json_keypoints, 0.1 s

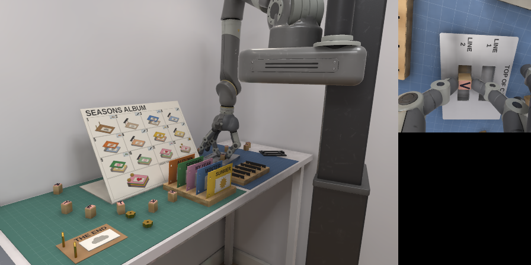R 360 -257 843, 5 0 -100, 100 -3 5, 19, tips 0 -22 175, 30 96 176, 0 21 178, -30 96 176. Base. Camera -97 837 1176, 46 -87 -20, -88 -47 1
{"arm": {"points": [354.8, -257.1, 962.8, 340.5, -256.4, 842.0, 379.9, -257.7, 843.8], "thumb": [0.0, -22.1, 175.3], "index": [30.3, 95.9, 175.6], "middle": [0.0, 20.7, 178.1], "ring": [-30.3, 95.8, 175.7]}, "base": [0.0, 0.0, 0.000]}

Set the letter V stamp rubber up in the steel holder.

{"arm": {"points": [354.8, -257.1, 963.3, 337.8, -256.3, 842.4, 382.7, -257.7, 844.5], "thumb": [0.0, -26.0, 175.3], "index": [30.3, 95.4, 175.8], "middle": [0.0, 23.1, 178.1], "ring": [-30.3, 95.4, 175.9]}}
